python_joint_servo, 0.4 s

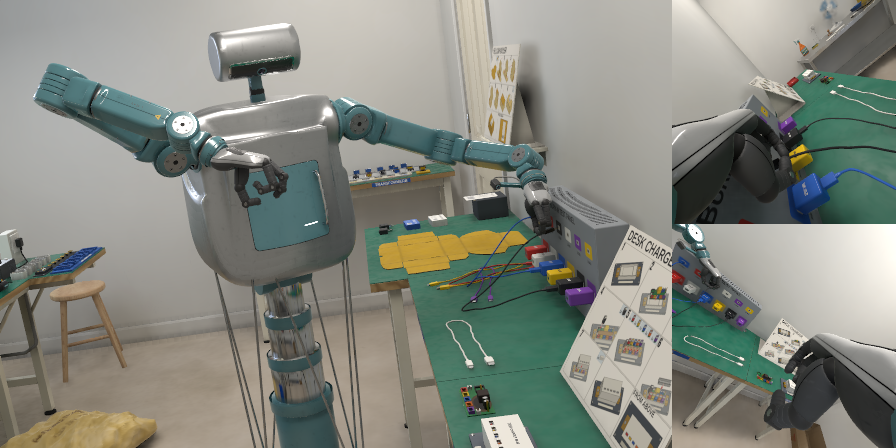R joints -23 130 27 133 77 -14 43, 424 -150 1171, 18 19 -97, 68 68 26, 18, tips 17 24 106, 17 70 108, 7 44 74. L joints -12 65 13 87 104 -45 -47, 440 500 955, 22 -14 -97, -89 37 -25, 0, tips 17 -38 106, 19 -52 109, 7 -46 62. Torso joints 379. Base. Camera 1900 -671 1424, -90 40 -20, 43 89 -15
right.servo_j([-0.394, 2.276, 0.472, 2.313, 1.338, -0.238, 0.753])
right.gripper.move(0.018)
right.move_thumb(0.017, 0.024, 0.106)
right.move_index(0.017, 0.070, 0.108)
right.move_middle(0.007, 0.044, 0.074)
left.servo_j([-0.202, 1.132, 0.226, 1.525, 1.813, -0.781, -0.828])
left.gripper.move(0.000)
left.move_thumb(0.017, -0.038, 0.106)
left.move_index(0.019, -0.052, 0.109)
left.move_middle(0.007, -0.046, 0.062)
torso.move(0.379)
base.move(0.000, 0.000, 0.000)

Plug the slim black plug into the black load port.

right.servo_j([-0.395, 2.276, 0.473, 2.313, 1.337, -0.239, 0.754])
right.move_thumb(0.016, 0.024, 0.106)
left.servo_j([-0.171, 1.132, 0.210, 1.496, 1.822, -0.796, -0.847])
left.move_thumb(0.018, -0.046, 0.103)
left.move_index(0.020, -0.045, 0.104)
